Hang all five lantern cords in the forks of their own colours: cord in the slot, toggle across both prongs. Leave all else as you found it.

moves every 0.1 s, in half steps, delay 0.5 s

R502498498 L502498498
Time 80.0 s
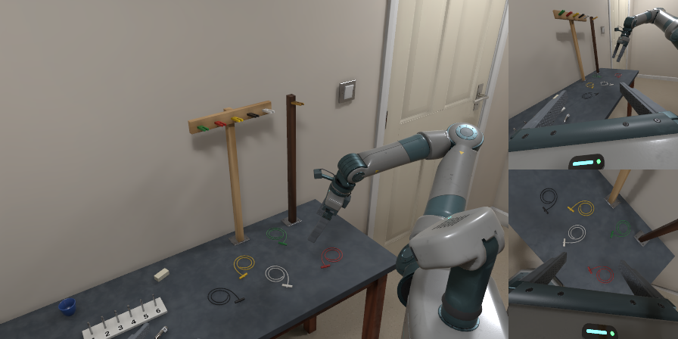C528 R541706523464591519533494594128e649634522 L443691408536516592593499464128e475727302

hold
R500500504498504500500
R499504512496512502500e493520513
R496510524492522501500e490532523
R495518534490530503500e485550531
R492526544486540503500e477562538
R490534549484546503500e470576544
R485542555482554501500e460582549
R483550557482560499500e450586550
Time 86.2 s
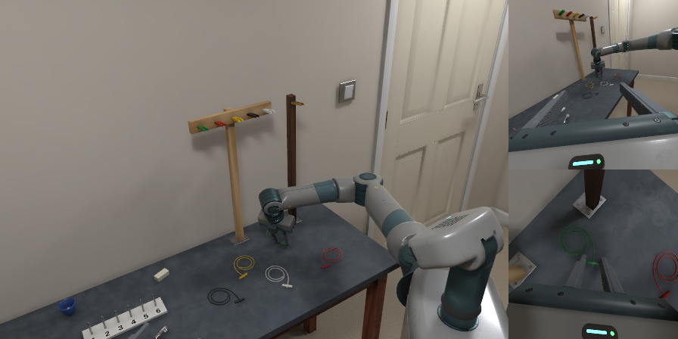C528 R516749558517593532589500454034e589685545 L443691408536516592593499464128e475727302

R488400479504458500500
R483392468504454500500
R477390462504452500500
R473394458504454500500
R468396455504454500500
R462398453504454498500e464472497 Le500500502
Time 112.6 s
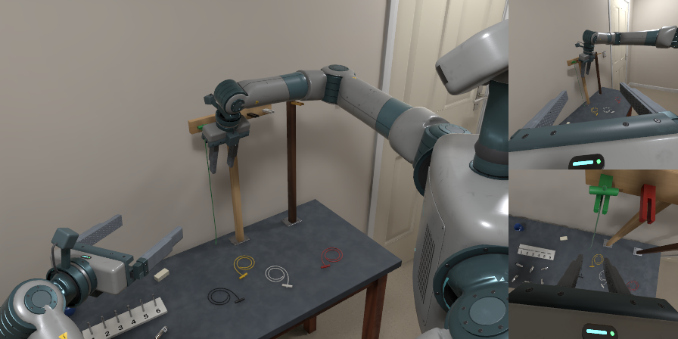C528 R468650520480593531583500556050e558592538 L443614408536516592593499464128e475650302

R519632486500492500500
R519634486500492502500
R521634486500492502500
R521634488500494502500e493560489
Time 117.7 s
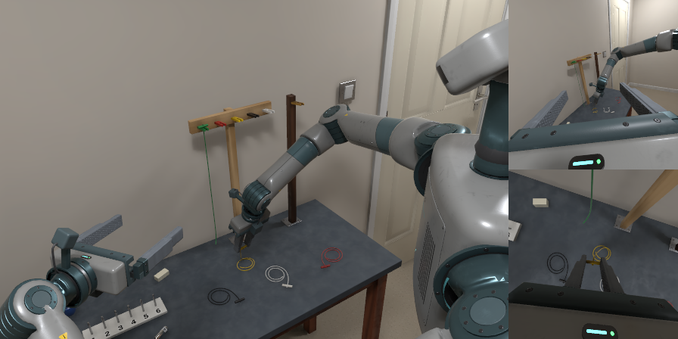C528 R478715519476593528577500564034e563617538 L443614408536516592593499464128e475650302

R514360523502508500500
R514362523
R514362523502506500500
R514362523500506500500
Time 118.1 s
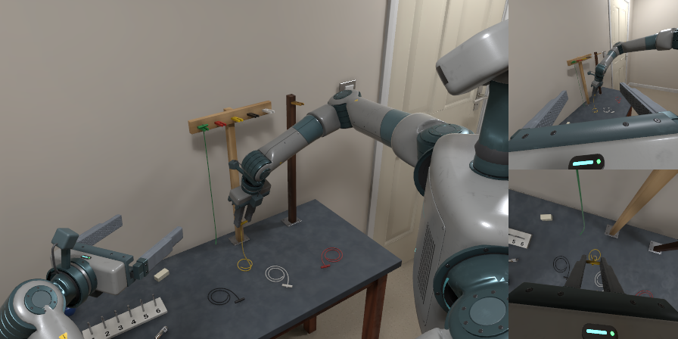C528 R480691523477593529579500561034e569607542 L443614408536516592593499464128e475650302

R516362523500508498500e510452501
R516362525500506498500e504452498
R516362525500506500500e500452496
R516364527502506500500e500456496
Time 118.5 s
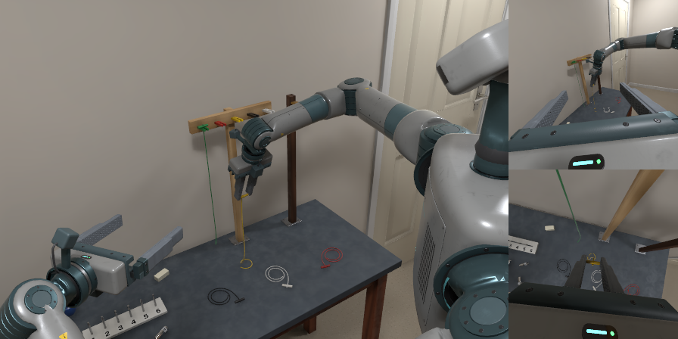C528 R482668527478593530581500559034e575599543 L443614408536516592593499464128e475650302

R518364528502506500500
R516366527502506500500
R516374525500506500500
R512396519
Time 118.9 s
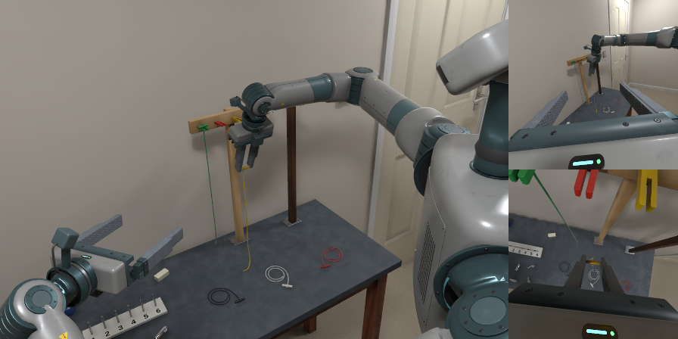C528 R485645532479593531583500555034e577591544 L443614408536516592593499464128e475650302

R511422513502504498500
R507456507
R504478502502502500500
hold
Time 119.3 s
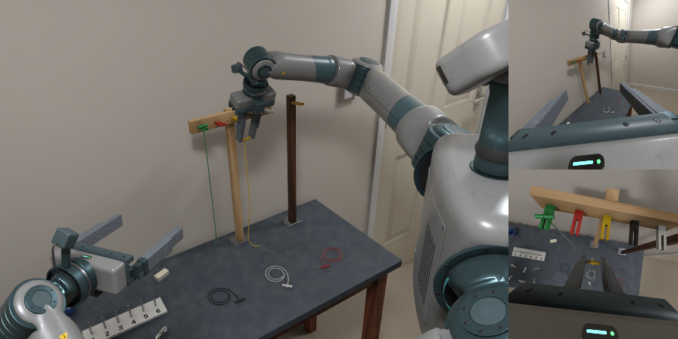C528 R487622537480593531585501553034e578584543 L443614408536516592593499464128e475650302

hold
R502498496
hold
hold
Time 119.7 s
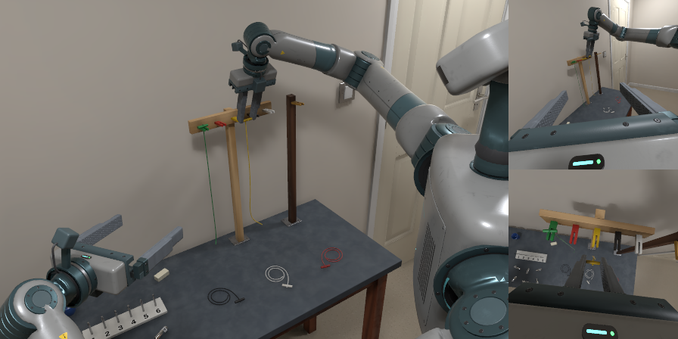C528 R489612539481593532586500551034e577581542 L443614408536516592593499464128e475650302

R502498496
hold
hold
R502498496
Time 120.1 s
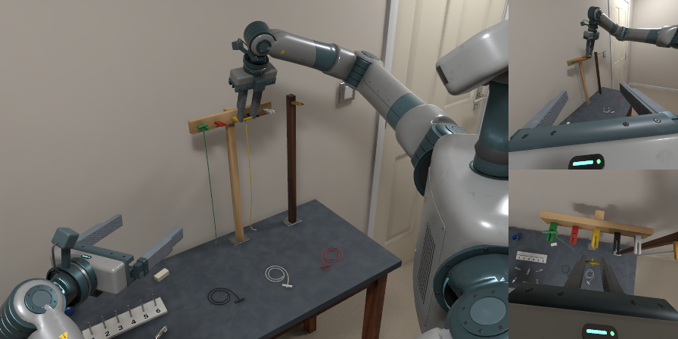C528 R489612540481593532586500551034e577581542 L443614408536516592593499464128e475650302

hold
hold
hold
hold
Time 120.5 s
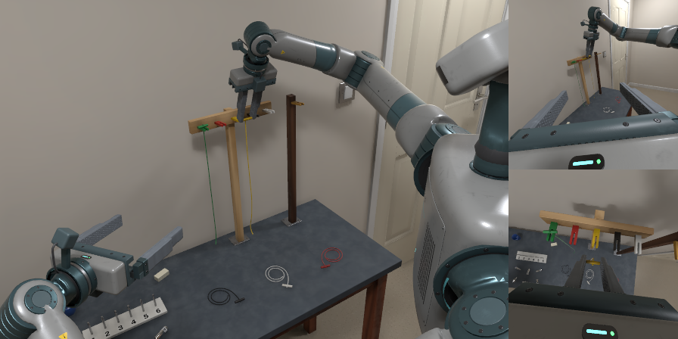C528 R489612539481593532586500551034e577581542 L443614408536516592593499464128e475650302

hold
hold
hold
hold
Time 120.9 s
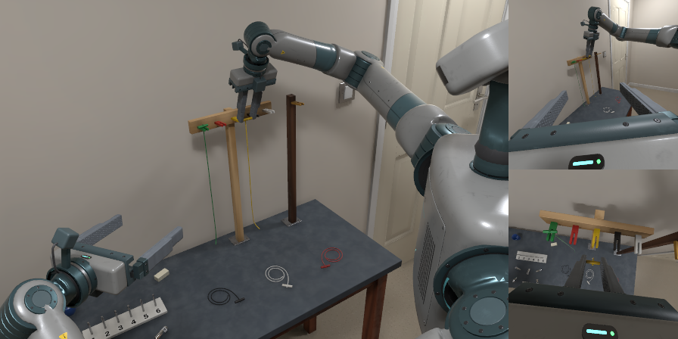C528 R489613539481593532586500551034e577581542 L443614408536516592593499464128e475650302

hold
hold
hold
hold
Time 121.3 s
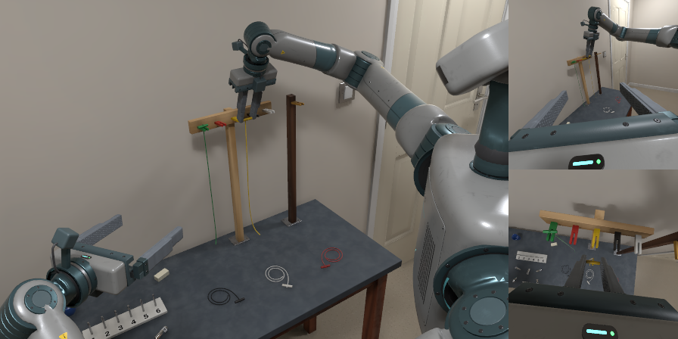C528 R489613539481593532586500551034e577581542 L443614408536516592593499464128e475650302

hold
hold
hold
hold
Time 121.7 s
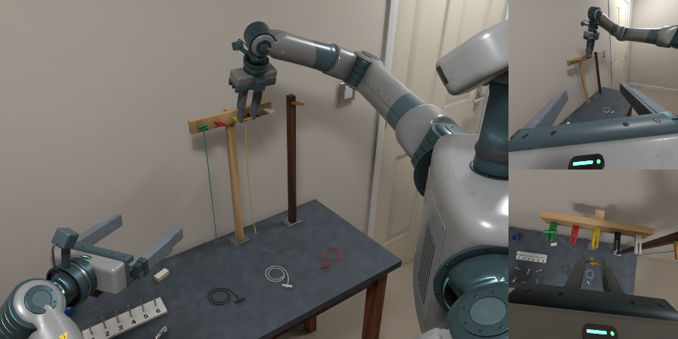C528 R489613539481593532586500551034e577581542 L443614408536516592593499464128e475650302

hold
hold
hold
hold
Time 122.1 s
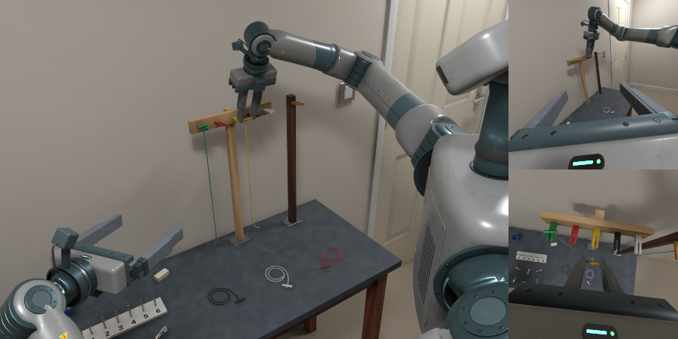C528 R489613539481593532586500551034e577581542 L443614408536516592593499464128e475650302

hold
hold
hold
hold
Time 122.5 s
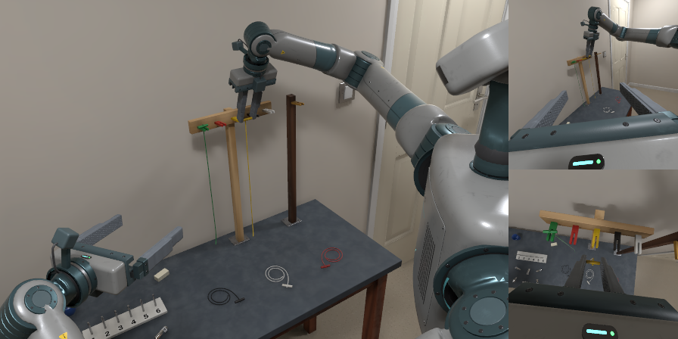C528 R489613539481593532586500551034e577581542 L443614408536516592593499464128e475650302

hold
hold
hold
hold
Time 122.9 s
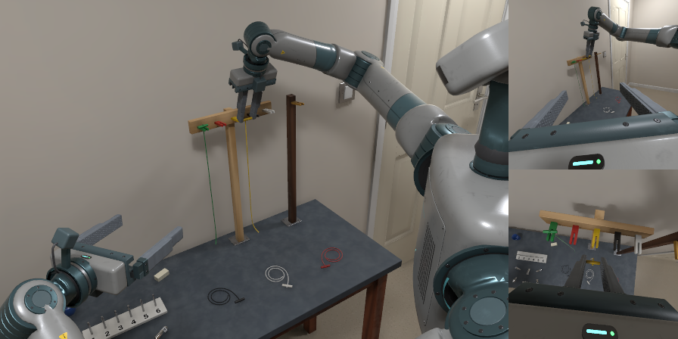C528 R489613539481593532586500551034e577581542 L443614408536516592593499464128e475650302

R495498512
R486500525
R481504535
R479504534
R481504533
R483502531
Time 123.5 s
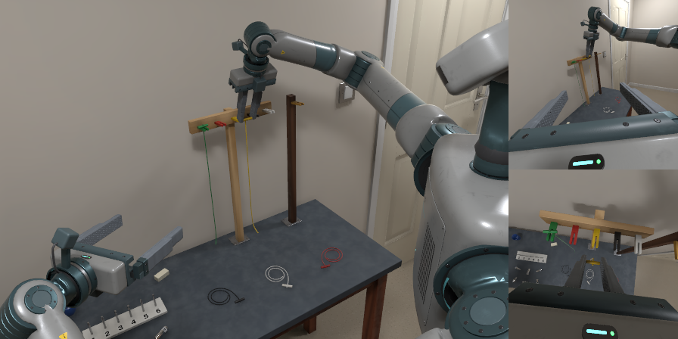C528 R489613539481593532586500551034e577581542 L443614408536516592593499464128e475650302

R484502529
R486502529
R486506523
R490508519e490496497
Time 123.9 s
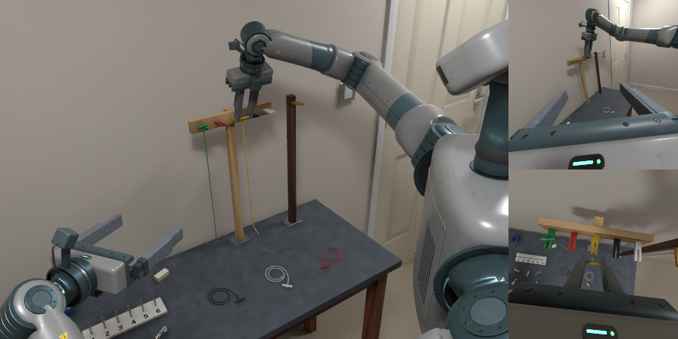C528 R485613545481593532586500551034e575581542 L443614408536516592593499464128e475650302

hold
R500500502
hold
hold
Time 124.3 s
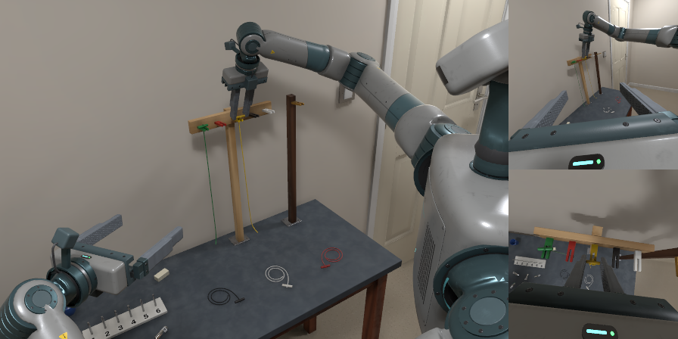C528 R482614551481593532586500551034e574582542 L443614408536516592593499464128e475650302

hold
hold
hold
hold
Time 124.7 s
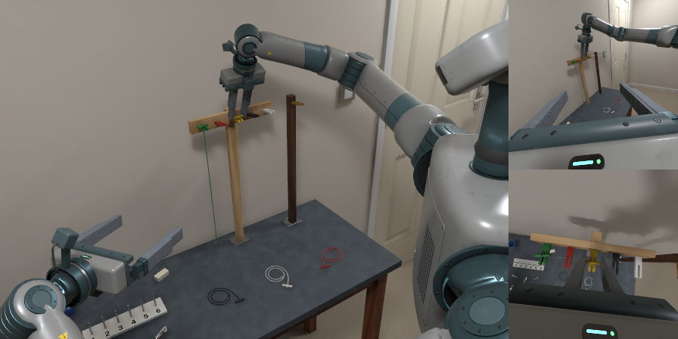C528 R481616553481593532586500551034e574581542 L443614408536516592593499464128e475650302

hold
hold
hold
hold
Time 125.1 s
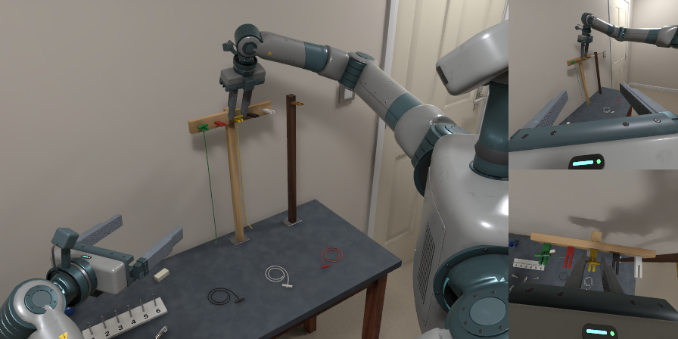C528 R481616553481593532586500551034e574581542 L443614408536516592593499464128e475650302

hold
hold
hold
hold
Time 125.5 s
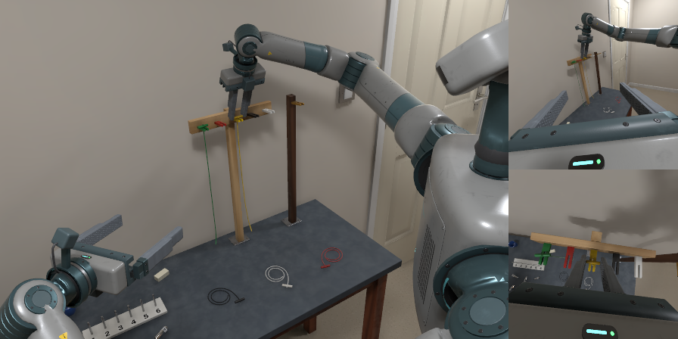C528 R481616553481593532586500551034e574581542 L443614408536516592593499464128e475650302

hold
R502498498500500500516
hold
hold
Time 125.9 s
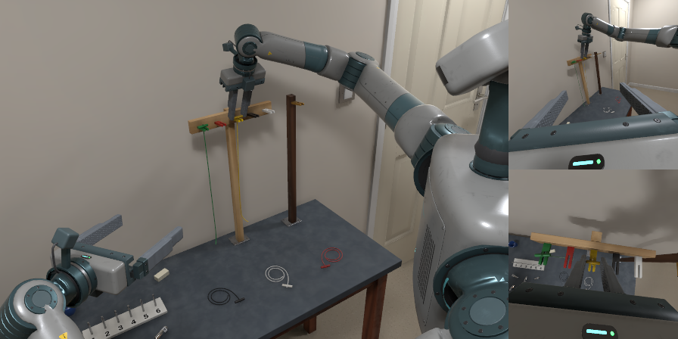C528 R481616553481593532586500551034e574581542 L443614408536516592593499464128e475650302

R502496496
hold
hold
R505490488
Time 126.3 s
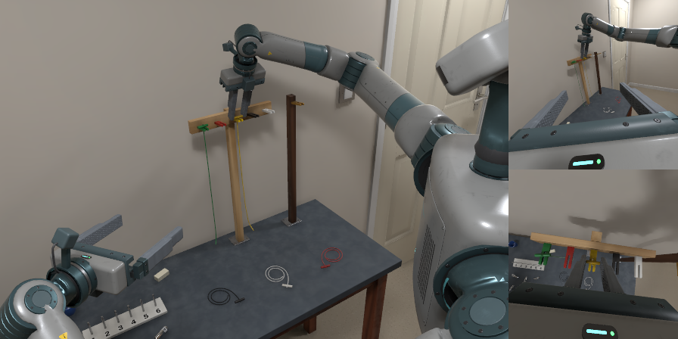C528 R481616553481593532586500551034e574581542 L443614408536516592593499464128e475650302

R514482475
R528478452
R542482429
R547490422
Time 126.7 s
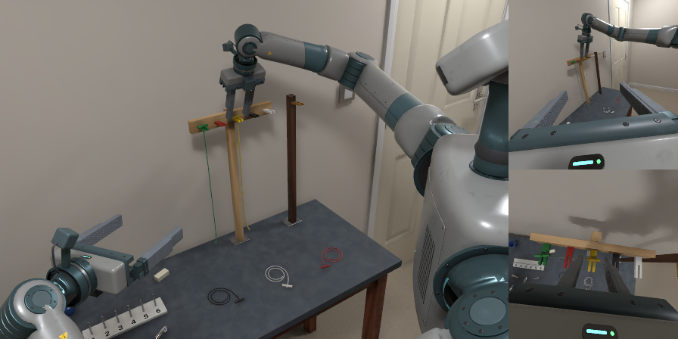C528 R481616553481593532586500551050e574581542 L443614408536516592593499464128e475650302

R542496429
R530498450
R516500473
hold
